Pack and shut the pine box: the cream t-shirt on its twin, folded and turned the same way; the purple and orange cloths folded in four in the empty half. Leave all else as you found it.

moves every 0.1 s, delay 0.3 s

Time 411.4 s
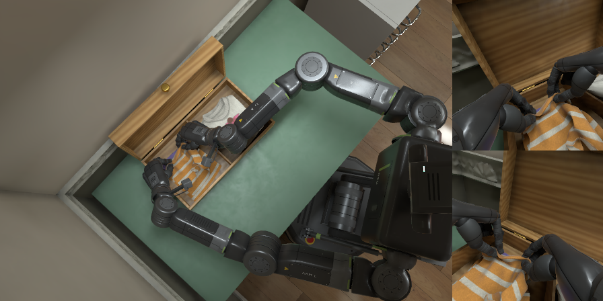C580 R466820308465590475420485559000t519547621i524559626m505548623r490543556l478542551e564769356 L452820294520590538566516427000t517463625i525452625m508453626r490457555l478458550e528775226

hold
R501499500
Ri498488496 Lm498508495r499500501
Rt497500499i499493497m501503500r500499502l500499501 L503498499t499488495i498501499m499501497r500501502l500501501
Rt496488502i499502499m501513502r500498506l501498505 Lt498501498i500491501m499489499r500501503l501502505
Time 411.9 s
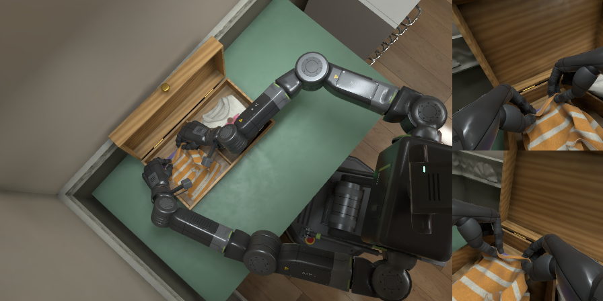C580 R466820308465590476421485559000t519547621i524559626m505548623r490543556l478542551e564769356 L452820293520590538566516427000t517463625i525452625m508453626r490457555l478458550e528776226

Rt495479503i499509499m501519502 Lt498511499i499481500m499480500r500503507l501502506
Rt496479503i499511500m500518502r500499507l500499503 Lt498513500m499481500r500502508l501502507
Rt498488501i500508500r500499505l500500502 Li499487500m499488501
Rt500496500i500503500m500503500r500499503 Li500495500m499496500r500499503
Rl500500502 Lt500501500r500500502l500500501
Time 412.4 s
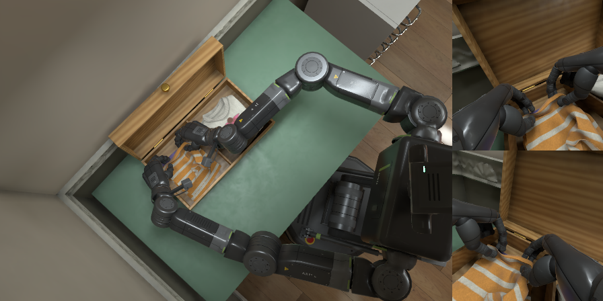C580 R466820308465590476421485559021t515529624i523566625m506566625r490541563l479540556e564770355 L452820293520590538566516427020t515471624i524437625m507436625r490460563l478460557e528776225

Lr500500501
hold
Rl501500501
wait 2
Rl500499501
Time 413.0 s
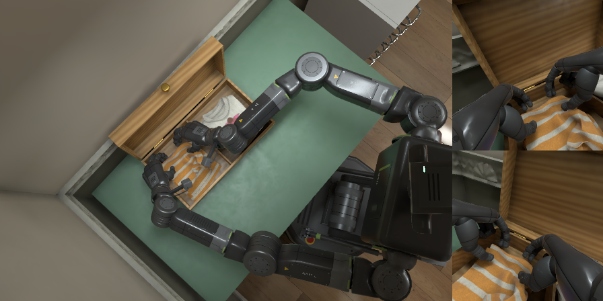C580 R466820308465590476421485559028t515525624i523569625m506569625r490540566l479540559e564770355 L452820293520590538566516427028t515475624i524432625m506432625r490460566l478461559e528776225

R501498500 L502497500
R501493500 L502493500
R501487501 L501487500
R502482501e499489501 L502483499499500499500
R503481501 L502480497
R505479499499500499500 L504479495498500499500
R508480499498500497500 L504479492498500499500
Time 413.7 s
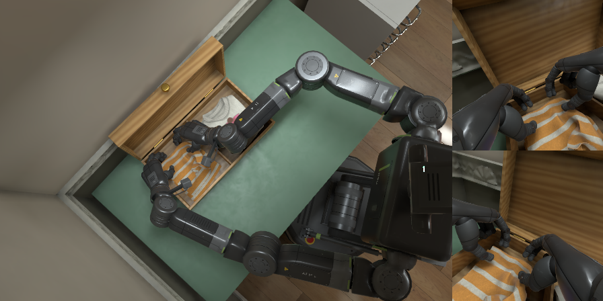C580 R466816308465590476421485559028t515525624i523569625m506569625r490540566l478539559e564767356 L452816293521590538566516427028t515475624i524432625m506432625r490460566l478461559e528774226

R510479497498500497500 L506480490498500498500
R512481496498500498500 L507480489498500498500
R514483496498500498500 L508483488497500498500
R513484496498500498500 L507484488498500498500e497493487
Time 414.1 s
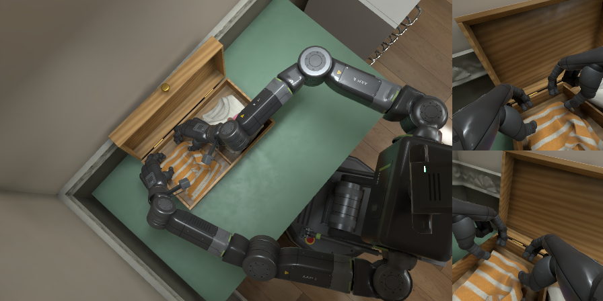C580 R468808308467591474420488559028t515525624i523569625m506569625r490540566l478539559e564763358 L453808291522591536566513426028t515475624i524432625m506432625r490460566l478461559e527772221

R512486496498500498500 L507486490498500498500
R510489497499500498500 L505487491
R507493499e500493501 L504492495499500499500
hold
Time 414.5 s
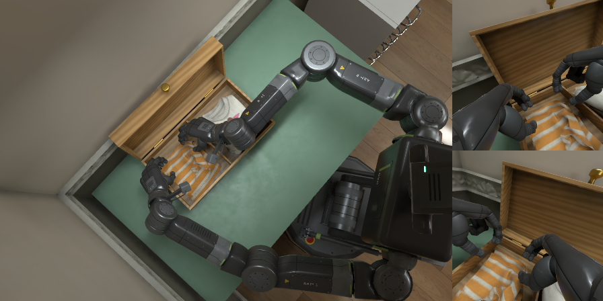C580 R473802306469591472420492559028t515525624i523569625m506569625r490540566l478539559e566760360 L455802286525591533567508426028t515475624i524432625m506432625r490460566l478461559e526770215

L502499500
R501499500
R501499500
hold
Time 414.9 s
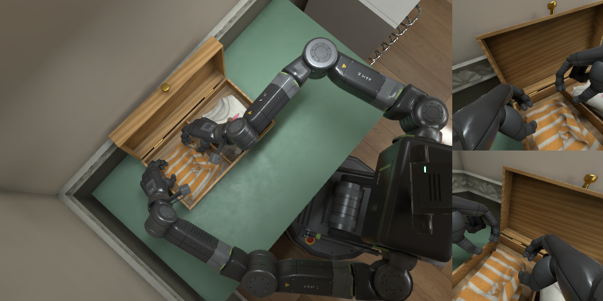C580 R475801306470591471420493559028t515525624i523569625m506569625r490540566l478539559e566758361 L456801285526591532567507426028t515475624i524432625m506432625r490460566l478461559e526770213

hold
L502498500
hold
L502498500
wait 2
R506496504500500499500 L504501500
R512494509501500499500 L507503501499500501500
R517491514502500498500 L509506501498499501500
R520490515503499498500 L511507501497499501500
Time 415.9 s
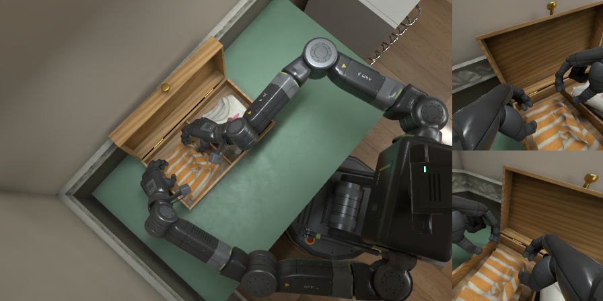C580 R475801306471591471420493559028t515525624i523569625m506569625r490540566l478539559e566758362 L456801285526591532567507426028t515475624i524432625m506432625r490460566l478461559e526770213

R522488517503499498500 L512510501497499501500
R523489519503499498500 L513512502497499502500
R524490519504500497500 L515513502497499502500
R525491517504500496500e513489514 L516513502496499502500
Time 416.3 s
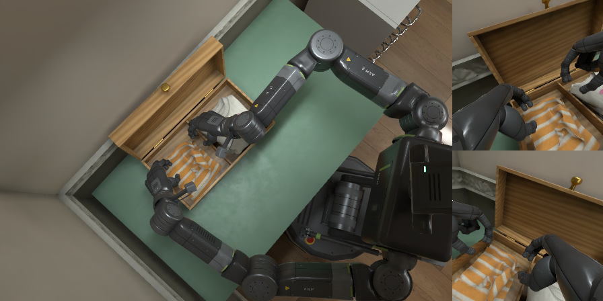C580 R483797312473593475419493559028t515525624i523569625m506569625r490540566l478539559e571756368 L460804285524593529568505427028t515475624i524432625m506432625r490460566l478461559e526773208

R525491515504500496500 L515513501496499502500
R523491514504500497500 L515514501496499502500
R520494512504500497500 L515515500496499501500
R516494510504500497500 L515514501496499501500
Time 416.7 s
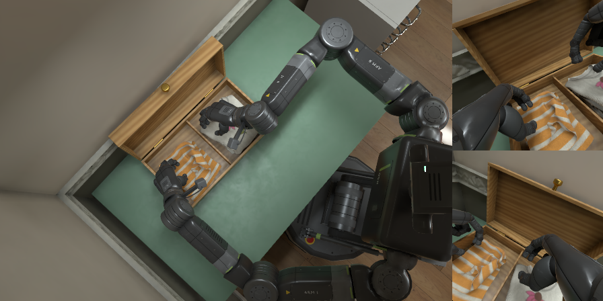C580 R492794320477595480419493558028t515525624i523569625m506569625r490540566l478539559e576752375 L465810286521595524569504427028t515475624i524432625m506432625r490460566l478461559e528777204

R510496506 L513514501496499501500
R505498502 L511513500497499502500
L508513500
L506513500499500501500e501503498
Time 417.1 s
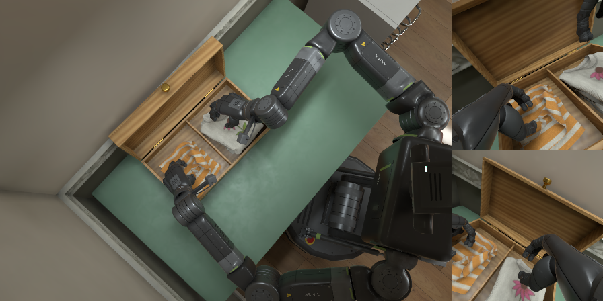C580 R499792324480597484419493558028t515525624i523569625m506569625r490540566l478539559e580750378 L471816286519596519570501428028t515475624i524432625m506432625r490460566l478461559e529781201

L504510500
L503507500499500501500
hold
hold
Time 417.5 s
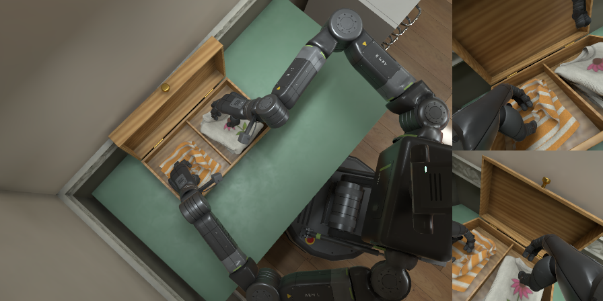C580 R499792324481597484419493558028t515525624i523569625m506569625r490540566l478539559e580750378 L473822286518597517570500429028t515475624i524432625m506432625r490460566l478461559e530782199

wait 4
L500499499
hold
hold
L501499500
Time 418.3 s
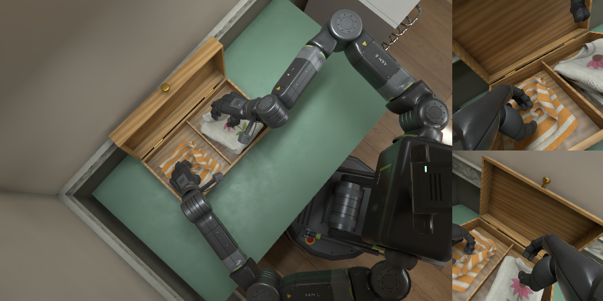C580 R499792324481597484419493558028t515525624i523569625m506569625r490540566l478539559e580750378 L473823286517597517570500429028t515475624i524432625m506432625r490460566l478461559e530783199

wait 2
L502499500t500498500i500502500m500502500
L503499500t500496500i500504500m500504500
L504499499m500504500
L504499499t500496500i500504500m500504500
L504499499t500497500i500504500m500504500
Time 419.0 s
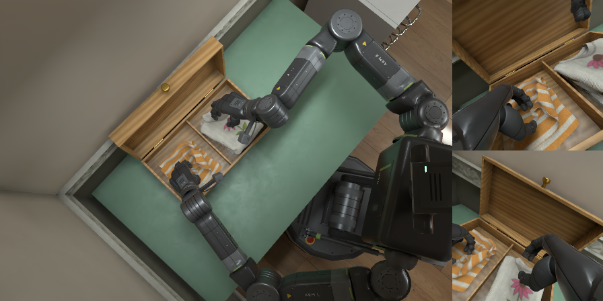C580 R499792324481597484419493558028t515525624i523569625m506569625r490540566l478539559e580750378 L473823286517597517570500429025t515473624i524434625m506433625r490460566l478461559e530783199

L504499499t500497500i500504500m500504500
L504499499t500497500i500504500m500504500
Lt500497500i500504500m500504500
L503499500t500497500i500504500m500504500
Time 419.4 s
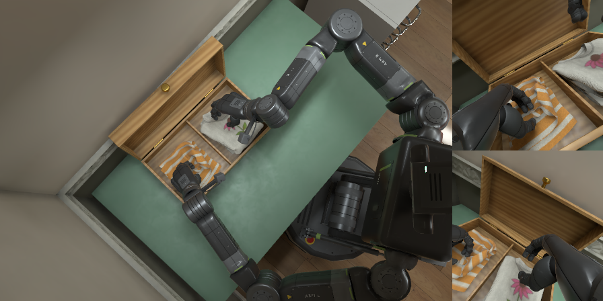C580 R499792324481597484419493558028t515525624i523569625m506569625r490540566l478539559e580750378 L474823286517597517570500429016t515469624i524439625m506439625r490460566l478461559e530783198

L504500500t500496500i500505500m500504500
Li500505500m500504500
L502499499t500496500i500505500m500505500
Lt500496500i500505500m500505500
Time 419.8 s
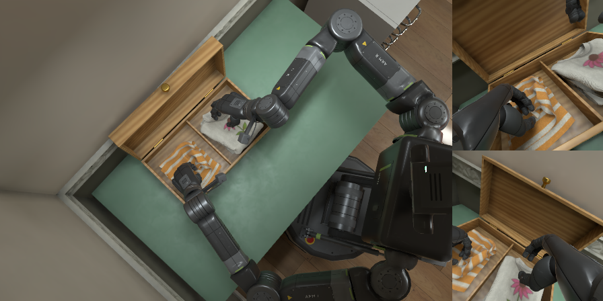C580 R499792324481597484419493558028t515525624i523569625m506569625r490540566l478539559e580750378 L475823286517597517570500429007t515465624i524444625m506444625r490460566l478461559e531783198

Lt500496500i500505499m500505500
Lt500496500i500505499m500505500
Lt500496500
Lt500495500i499503499
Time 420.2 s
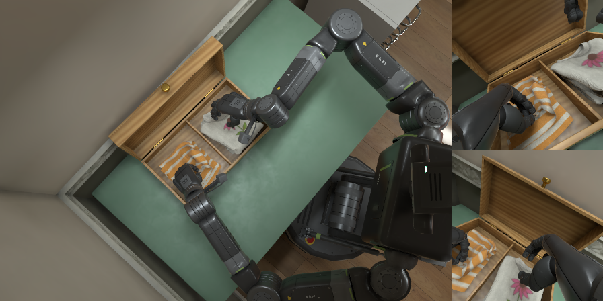C580 R499792324481597484419493558028t515525624i523569625m506569625r490540566l478539559e580750378 L476823286517597517570500429000t515461624i524450626m506450625r490460566l478461559e531783197

Lt500494499
Lt500493499
Lt500491497i498503499m500505498
L502498500t502478490i496510496m499511493r500500497l501500498
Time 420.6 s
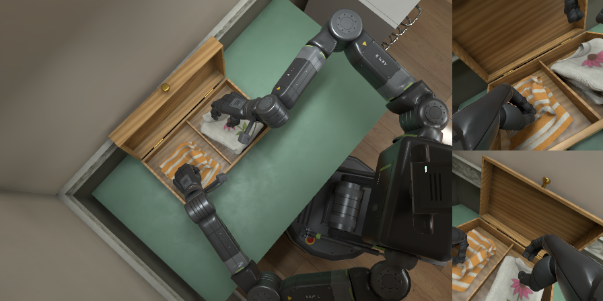C580 R499792324481597484419493558028t515525624i523569625m506569625r490540566l478539559e580750378 L476823286517597517570500429000t515459625i525451625m506451626r490460566l478461559e531783197

L504497499t504466482i494517492m498517489
L507496497t504466480i494519491m498517489r500500497l501500497
L509496496t504469482m498515490r500500497
L510496496r500500497l501500498
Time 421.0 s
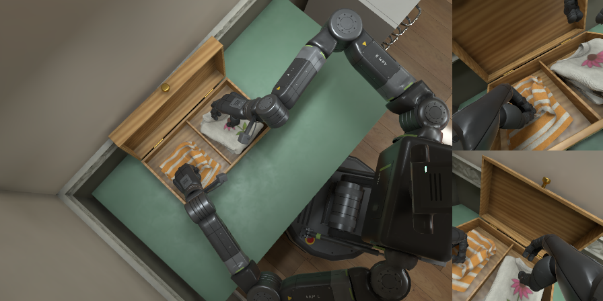C580 R499792324481597484419493558028t515525624i523569625m506569625r490540566l478539559e580750378 L476823286517597517570500429000t516453623i524450626m506454625r490460564l479461558e531783197

L511497496r500500497l500500498
L511498496i494519491r500500497l500500498
L510499496l500500498
L509500497r500499498l500499498
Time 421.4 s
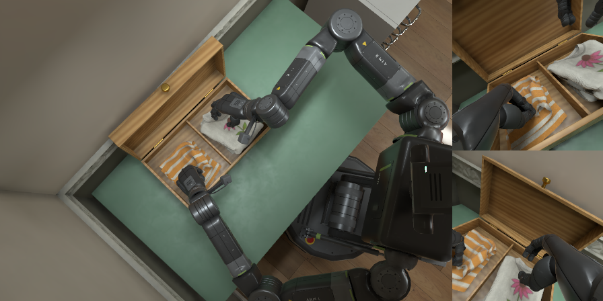C580 R499792324481597484419493558028t515525624i523569625m506569625r490540566l478539559e580750378 L480822285517597517570500429000t516452623i524450625m506455625r490460561l479461555e532784194

L508500497r500499498l500499498
L506499498
Lr499499499l500499499
Ll500499499
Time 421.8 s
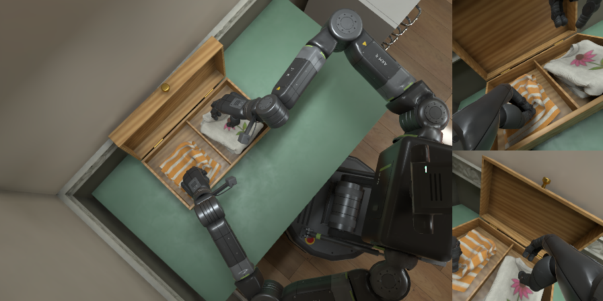C580 R499792324481597484419493558028t515525624i523569625m506569625r490540566l478539559e580750378 L483822283517597517570500429000t516452623i524451625m506455625r490460558l479460552e532784191

Lt499505502i500499500m500495501r500499502l500500502
Lt499506501i500498500r500500505l501501504
Li500499500m500495501r500501506l501501505
Lt498502499i500502499m499497501
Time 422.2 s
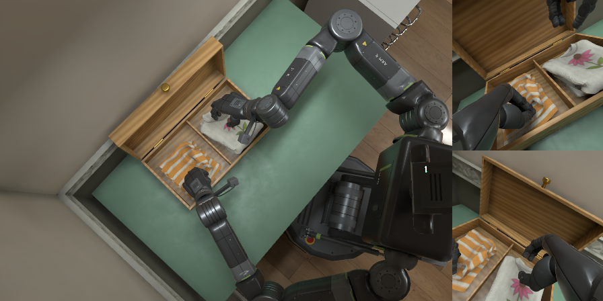C580 R499792324481597484419493558028t515525624i523569625m506569625r490540566l478539559e580750378 L484822283517597517570500429000t516453623i525450626m506454625r490459557l478459552e533784190

Lt498501499
Li499503499r500499499l500500499
L500497499t499501500r500499498
L500492499
L498488498r500500499
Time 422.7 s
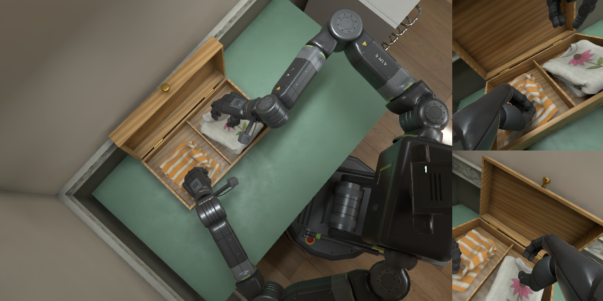C580 R499792324481597484419493558028t515525624i523569625m506569625r490540566l478539559e580750378 L484822283517597517570500429000t516454622i526448626m505453624r490460563l479460557e533784190

L495485497r500500499
L495487497
Lm500497502l500500499
L500497500
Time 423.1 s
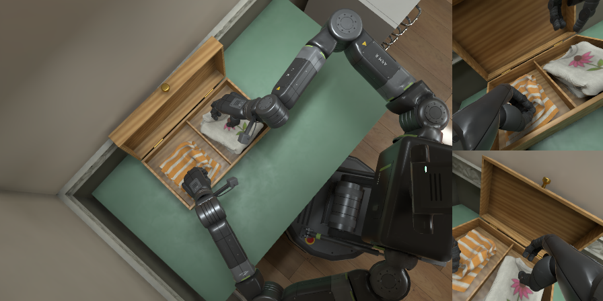C580 R499792324481597484419493558028t515525624i523569625m506569625r490540566l478539559e580750378 L483819283517597517570500429000t516454622i525448626m505453624r490459561l479460556e532783190

Lt500502500m499496502
hold
L500499499i500501500
L493496497t500506501i501497501m500493502r500500501l501500501
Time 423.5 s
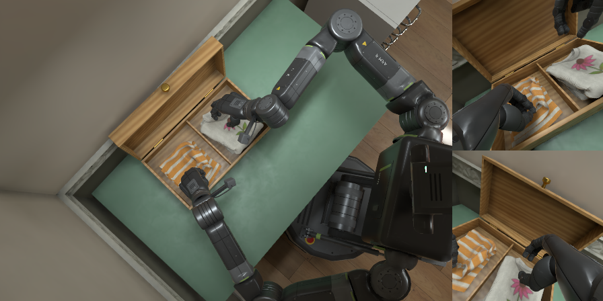C580 R499792324481597484419493558028t515525624i523569625m506569625r490540566l478539559e580750378 L481817282517597517570500429000t516454622i525448626m505453624r490459561l478460555e532782191

L486494496t500515502i501488502m499486502r500501503
L482492496t500520501i500484500m500482500r500501505l500500502
L483493496t500516501i500489499m501486499
L485493496i499491499l500500502
